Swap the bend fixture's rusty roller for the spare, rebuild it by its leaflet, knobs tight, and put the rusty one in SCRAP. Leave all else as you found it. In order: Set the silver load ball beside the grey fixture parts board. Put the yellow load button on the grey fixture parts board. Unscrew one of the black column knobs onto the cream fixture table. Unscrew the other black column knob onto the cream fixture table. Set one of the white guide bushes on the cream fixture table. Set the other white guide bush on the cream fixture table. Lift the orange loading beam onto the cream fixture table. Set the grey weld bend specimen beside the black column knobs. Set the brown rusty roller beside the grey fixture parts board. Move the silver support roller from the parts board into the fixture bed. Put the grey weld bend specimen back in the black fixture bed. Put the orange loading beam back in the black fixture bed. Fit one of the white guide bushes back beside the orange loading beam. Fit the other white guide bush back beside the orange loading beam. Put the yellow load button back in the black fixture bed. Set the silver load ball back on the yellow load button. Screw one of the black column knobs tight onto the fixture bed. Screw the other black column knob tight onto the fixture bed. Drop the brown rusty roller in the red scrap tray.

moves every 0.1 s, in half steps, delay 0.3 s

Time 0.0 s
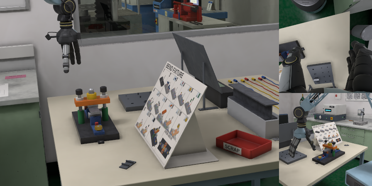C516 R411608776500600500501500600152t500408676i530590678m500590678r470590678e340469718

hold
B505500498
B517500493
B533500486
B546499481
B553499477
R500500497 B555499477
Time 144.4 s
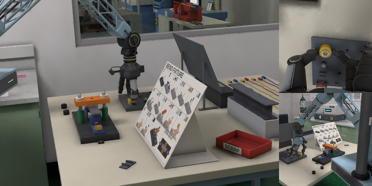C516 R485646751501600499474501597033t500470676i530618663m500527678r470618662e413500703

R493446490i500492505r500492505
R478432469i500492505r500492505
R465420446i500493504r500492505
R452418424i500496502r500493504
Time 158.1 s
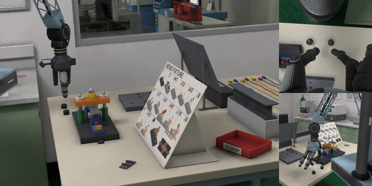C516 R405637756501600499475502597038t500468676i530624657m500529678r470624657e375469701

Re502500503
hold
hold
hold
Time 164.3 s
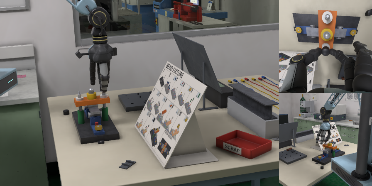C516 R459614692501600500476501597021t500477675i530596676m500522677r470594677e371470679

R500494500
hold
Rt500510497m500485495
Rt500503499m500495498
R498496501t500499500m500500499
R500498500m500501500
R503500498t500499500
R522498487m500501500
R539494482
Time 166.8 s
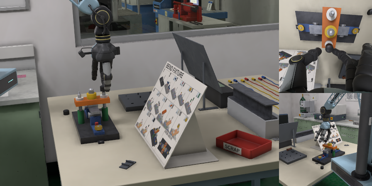C516 R463613690500600500475500597034t500475675i530618663m500532679r470618663e373471677

R447502491m500503501
R446502499t500509498m500503501
R476502473t500511498
R510502441t500512497
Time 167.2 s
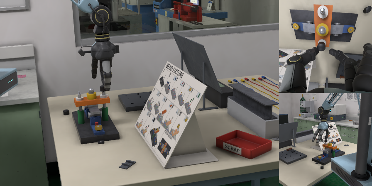C516 R460613696501600499475501597032t500466677i530620661m500522677r470620661e371469680

R531502454t500508498r500500499
R538500495t500501500i500501498r500501499
R549500510t500498501r500503497
R551502506t500497501i500502498m500491498r500503497
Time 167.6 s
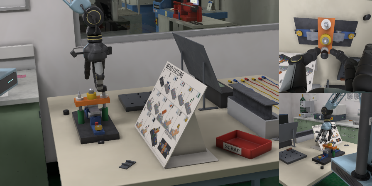C516 R454613690501600499475501597027t500474676i530622660m500524678r470622660e367468679

R522500531m500489498r500503497
R488500562m500488497
R467498547t500499500m500495499r500503497
R462500502m500501500r500503497
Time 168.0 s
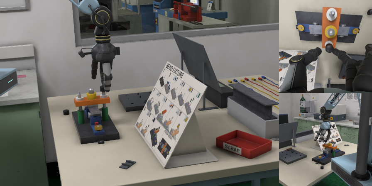C516 R463613689500600500475500597034t500475676i530622658m500532680r470620661e373471677

R449504490r500503497
R444502497t500509498m500503501r500503498
R476502473t500511498
R510502441t500512497
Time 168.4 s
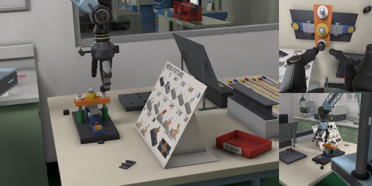C516 R460613696501600499475501597033t500466677i530624658m500522677r470618663e371469681

R531502454r500505495
R538500495t500501500i500501499
R549498510t500497501
R551502506m500491498
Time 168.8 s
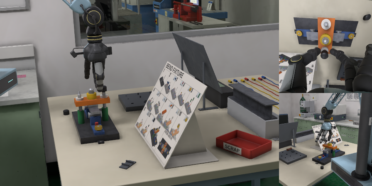C516 R454613690501600499475501597028t500474676i530624658m500525678r470620661e368468679

R521502529m500489497r500501499
R488500562m500488497
R469498546m500495498
R461500503m500501500
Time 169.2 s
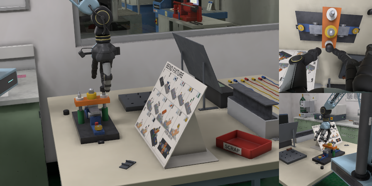C516 R463613689500600500475500597035t500474676i530624657m500532680r470624657e374471677

R449502490t500507499m500503501
R446502496t500509498
R476502473t500511498
R510502441t500512497
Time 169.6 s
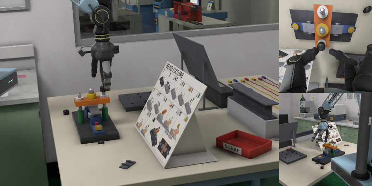C516 R460613696501600499475501597033t500465677i530625657m500522677r470624657e371469681

R531500454t500507498
R535500497t500501500
R526500526t500497501
R510502528m500491498
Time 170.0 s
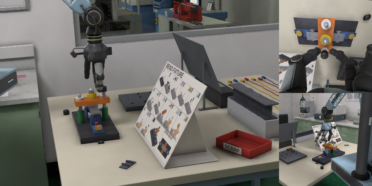C516 R454613690501600499475501597027t500474676i530625657m500524678r470624657e368468679

R495500518m500492498
Rm500496499
Rm500500501
Rm500502501
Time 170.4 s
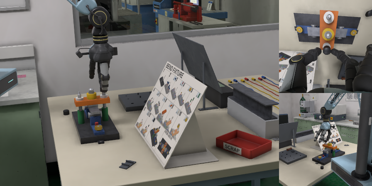C516 R459613691500600500475500597029t500474676i530625657m500527678r470624657e371469679

R503500498
R525500483
R543500477
R523502516
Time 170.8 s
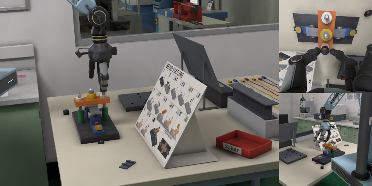C516 R458613692501600500475501597028t500472676i530625657m500524678r470624657e371469679

R490502556
R468498545m500498499
R462500502
R448504488t500507498
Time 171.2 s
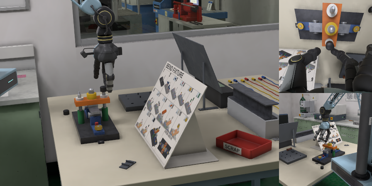C516 R464613691500600500475500597031t500472676i530625657m500527679r470624657e374471678

R443502496t500509498
R476500473t500511497
R512500440t500512497
R531502454t500506498
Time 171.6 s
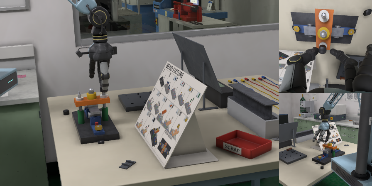C516 R457613695501600499475501597036t500465677i530625657m500525678r470624657e370468681

R538502495t500500501
R550500512t500497501
R551502506m500490499
R521502529m500489498
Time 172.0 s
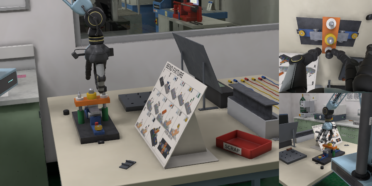C516 R456613687500600500475500597032t500476675i530625657m500531679r470624657e369469678

R488500562m500489498
R469498546m500495499
R461500503m500501500
R448504488t500506499
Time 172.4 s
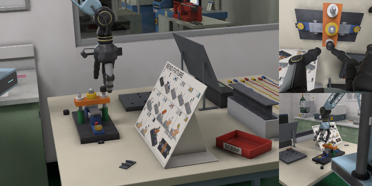C516 R464614691500600500475500597030t500473676i530625657m500526679r470624657e375472678

R445502495t500509498m500503500
R476502473t500511498
R510502441t500512497m500501500
R531500454t500507498
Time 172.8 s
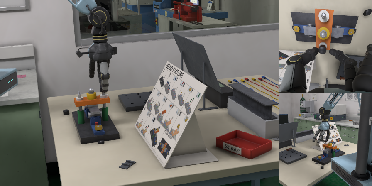C516 R457613695501600499475501597034t500465677i530625657m500523678r470624657e370468681

R538500495t500500499
R549500510t500497501
R551502506m500490498
R521500529m500488498
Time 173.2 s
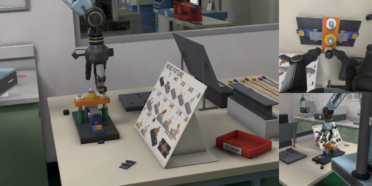C516 R456614687500600500475500597032t500476675i530625657m500531679r470624657e369469678

R488500562m500488498
R469498546m500495499
R466500500m500501500
R472504474t500506499m500503501
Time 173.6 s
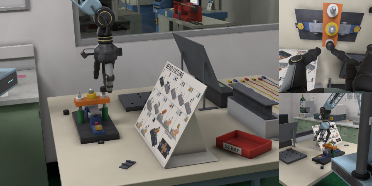C516 R464614691500600500475500597030t500473676i530625657m500526678r470624657e375472678

R483504473501494502500t500508498
R500506486500460500500t500508498
R503510493500424500500t500505498m500499500
R499510498500430500500t500501500m500496500
